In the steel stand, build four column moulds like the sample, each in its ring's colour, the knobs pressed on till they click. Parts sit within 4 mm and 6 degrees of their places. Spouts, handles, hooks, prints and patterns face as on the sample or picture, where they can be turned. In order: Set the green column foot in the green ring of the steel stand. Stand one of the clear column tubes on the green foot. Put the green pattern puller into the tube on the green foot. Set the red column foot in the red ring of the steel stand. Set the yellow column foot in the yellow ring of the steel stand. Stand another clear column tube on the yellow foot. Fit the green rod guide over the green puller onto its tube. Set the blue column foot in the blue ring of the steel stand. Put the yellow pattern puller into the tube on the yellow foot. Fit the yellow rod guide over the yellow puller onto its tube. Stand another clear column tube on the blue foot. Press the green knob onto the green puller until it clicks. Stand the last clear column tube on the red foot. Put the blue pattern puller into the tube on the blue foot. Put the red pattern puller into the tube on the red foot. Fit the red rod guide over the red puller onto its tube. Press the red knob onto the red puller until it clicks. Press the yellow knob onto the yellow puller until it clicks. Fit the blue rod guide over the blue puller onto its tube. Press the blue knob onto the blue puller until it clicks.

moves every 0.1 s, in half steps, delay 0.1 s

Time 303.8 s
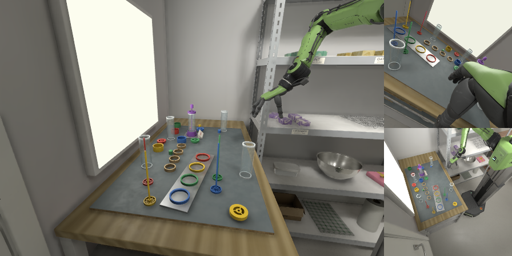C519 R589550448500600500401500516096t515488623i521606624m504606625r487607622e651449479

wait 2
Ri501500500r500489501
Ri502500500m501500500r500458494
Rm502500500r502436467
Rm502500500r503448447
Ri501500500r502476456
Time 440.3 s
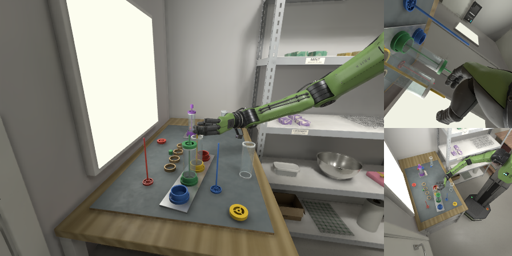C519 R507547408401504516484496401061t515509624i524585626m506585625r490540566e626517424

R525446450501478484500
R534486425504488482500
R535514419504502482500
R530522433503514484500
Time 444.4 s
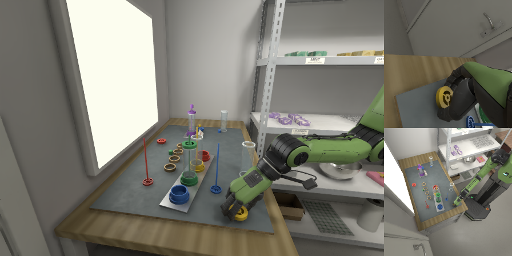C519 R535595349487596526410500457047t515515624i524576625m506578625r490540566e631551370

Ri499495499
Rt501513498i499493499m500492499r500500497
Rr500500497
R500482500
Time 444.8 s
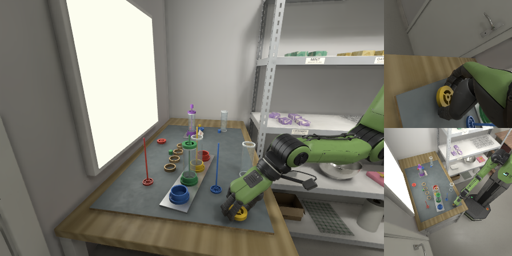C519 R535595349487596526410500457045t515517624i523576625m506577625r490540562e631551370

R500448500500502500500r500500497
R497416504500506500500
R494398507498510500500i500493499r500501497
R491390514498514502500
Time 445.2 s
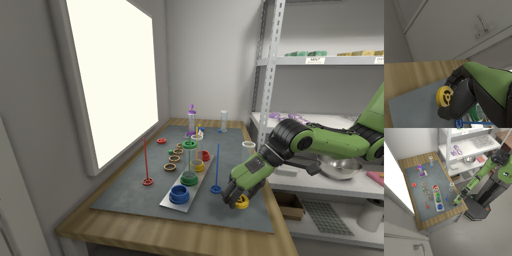C519 R534579349488596527408500461045t515517624i524576625m506577625r490540559e628550371

R487392524500516502500
R481398535500520500500r500501499
R474404546500526500500
R470410557502530500500
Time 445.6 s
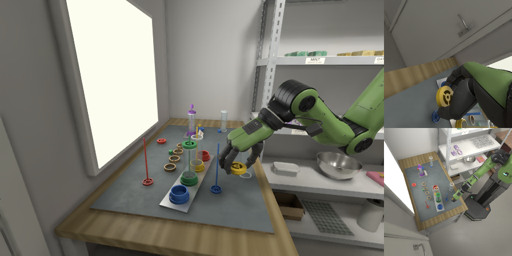C519 R531557356491596528403498476044t515517624i524576625m506577625r490542557e616546376

R466420568502534500500r500501499
R462432576502536498500
R459444579502538498500
R456452583500538498500
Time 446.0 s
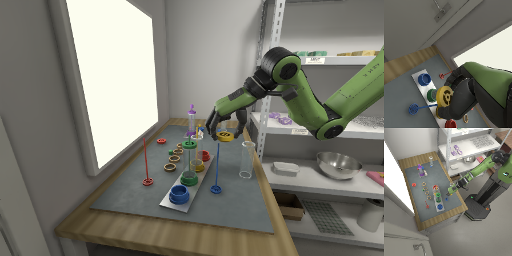C519 R523541372500595530400499503044t515517624i524576625m506577625r490543556e601536384

R456460587500538498500
R455468591500538500500
R454474597500536500500
R453488599500534500500
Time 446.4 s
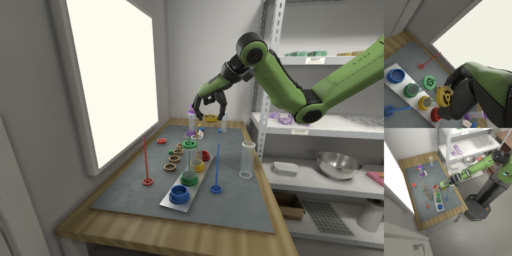C519 R513534392510595529405500532044t515517624i524576625m506577625r490543556e590525391

R454510597498530502500
R464538578500520502500
R480564547500508502500
R494562519
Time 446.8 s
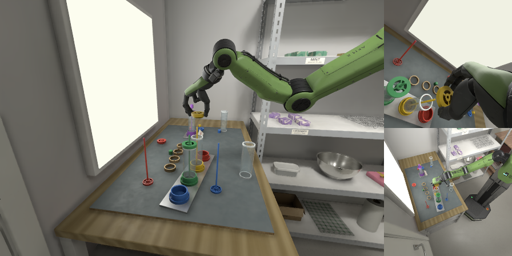C519 R505541408515596525412501547044t515517624i524576625m506577625r490543556e588521395

R501534504
hold
R500500498
hold
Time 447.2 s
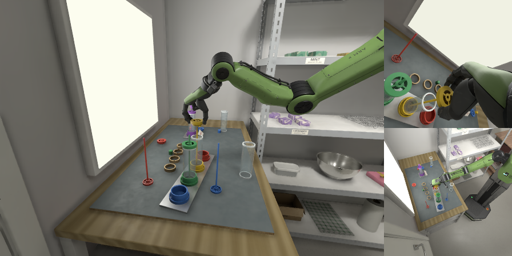C519 R505545409514596526412500547044t515517624i524576625m506577625r490543556e589522396

R500502498500498500500
R503506496502494500500
R503510496504492499500
R501514496502494498500
R500522498500496500500
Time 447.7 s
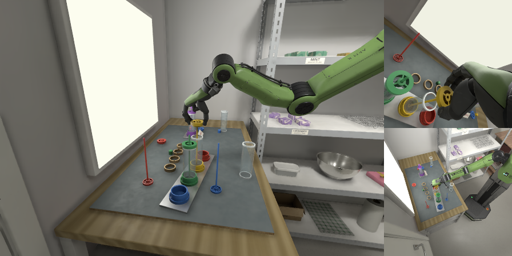C519 R505547409513595528410500543044t515517624i524576625m506577625r490543556e591523396

R500534500500496500500
R500540500500496500500
R500540498500494502500
R500536498
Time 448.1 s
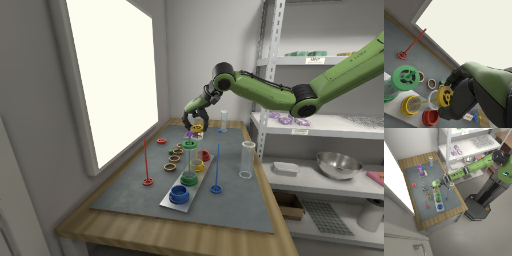C519 R505555408512595528408500540044t515517624i524576625m506577625r490543556e593526395

R502528500500496500500
R500518500
hold
hold
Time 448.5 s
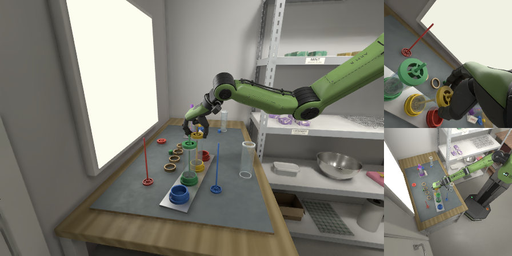C519 R505560408511595529407499538044t515517624i524576625m506577625r490543556e595527395

Rt501510499i499495500m500494499
Rt500503500i500498500m500498500
Rt500499500i500501500m500501500
Rt500498500i500502500m500502500
Rt500497500i500504500m500504500
Rt500496500i500504500m500504500
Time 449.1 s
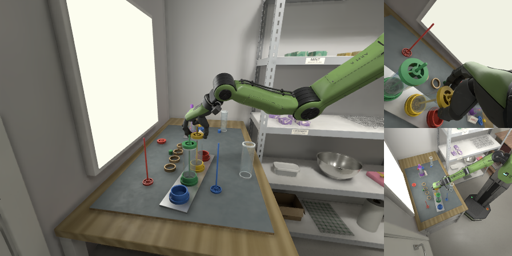C519 R505560408511595529408500538049t515514624i524578625m506579626r490543556e595527395

Rt500494500i500506500m500506500r500499504
Ri500505500r500499505
Rr500499506
Rr500499506
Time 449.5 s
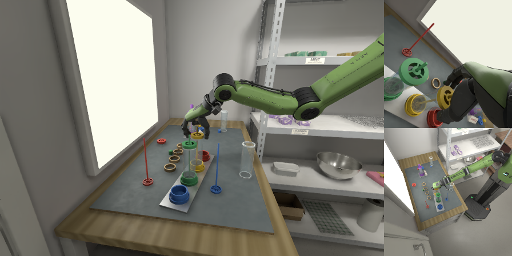C519 R505560408511595529408500538061t515509624i524584625m506585626r490541561e595527395

R500494500r500499505
R500468500500504500500
R500440498500508500500
R510424490496516501500
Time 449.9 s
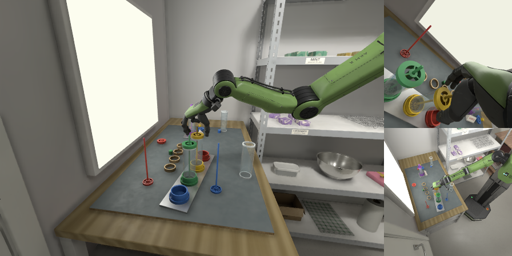C519 R505553408512595528409499541061t515508624i524585625m506585626r490540566e593525395

R524424481493520503500
R545458462491522504500
R562500445487520503500
R568530438485516503500
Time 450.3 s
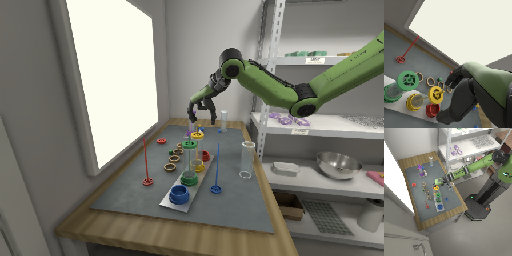C519 R514545400513597519416500554061t515508624i524585625m506585626r490540566e594526396

R565544442485514501500
R552562454484516499500
R537572467484518497500
R518550481
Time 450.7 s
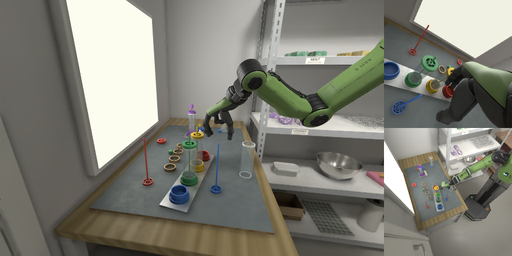C519 R526557389514599507423506564061t515508624i524585625m506585626r490540566e604534393

R506518493496504497500
hold
hold
B499500499
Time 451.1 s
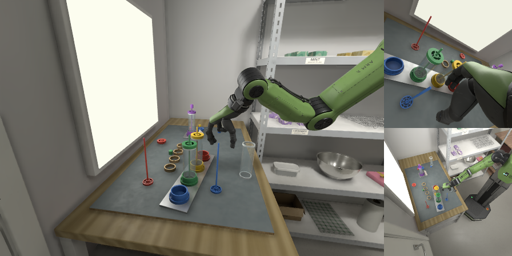C519 R527559388515599505425508565061t515508624i524585625m506585626r490540566e604535393

B491500495
B477500488
B462501481
B451501475
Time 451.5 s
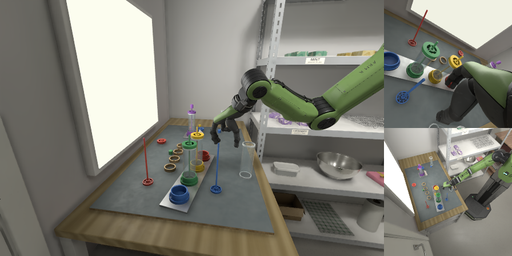C519 R537560395516599505427509568061t515508624i524585625m506585626r490540566e615535397

B448501474
B451501476
B460501480
B474500488
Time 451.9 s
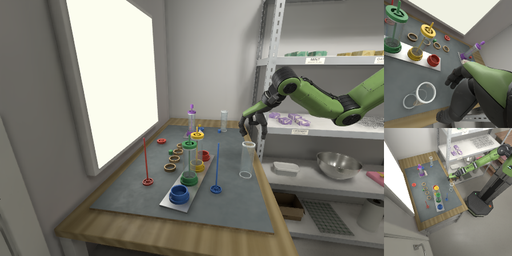C519 R565559410515599504432508573061t515508624i524585625m506585626r490540566e642535406

B490500495
B499500490
B502500477
R498500502500500500500 B501500462
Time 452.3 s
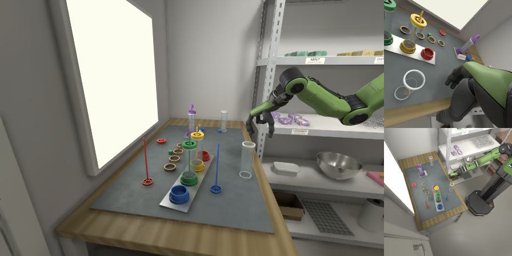C519 R569559415516599503435508575061t515508624i524585625m506585626r490540566e647535409

R505498503 B500500449
R507498504 B500500439
B500500432
B500500429
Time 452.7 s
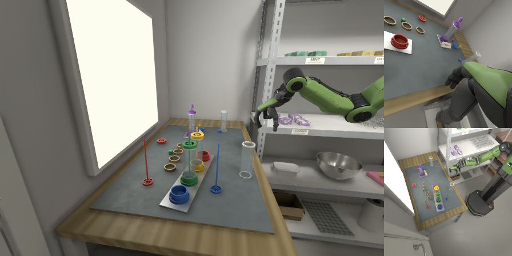C519 R587559438516599501449508586061t515508624i524585625m506585626r490540566e662535417

B500500429
B500500434
B500500441
B500500451
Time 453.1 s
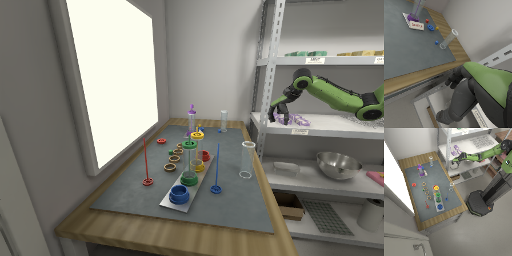C519 R612559459516599497468508594061t515508624i524585625m506585626r490540566e681535424

B500500464
R498500500 B500500479
R498500500 B501500492
R498498498 B508500497
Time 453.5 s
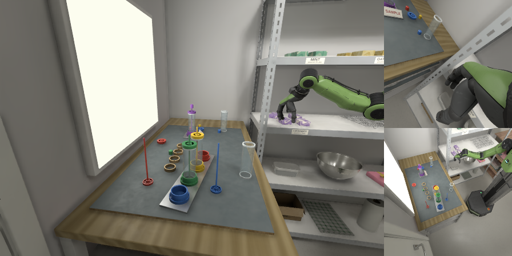C519 R622559466515599496475508596061t515508624i524585625m506585626r490540566e688535425

B519500496
R496502501 B532500492
B543500489
B551499486
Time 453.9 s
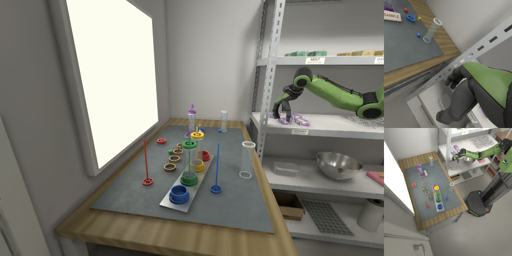C519 R612559471515599496477508597061t515508624i524585625m506585626r490540566e678535430

B557499484
B562499484
B564499484
B563499484
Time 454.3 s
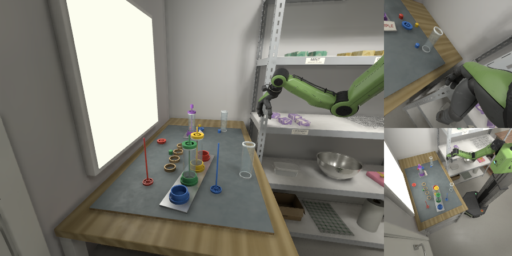C519 R595559485515599495482508598061t515508624i524585625m506585626r490540566e658535440

B559499485
B554499486
B546499488
B535500492
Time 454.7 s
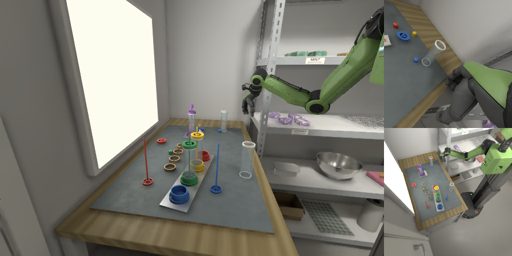C519 R579559498515599494486508599061t515508624i524585625m506585626r490540566e640535450

B524500495
B512500496
hold
hold
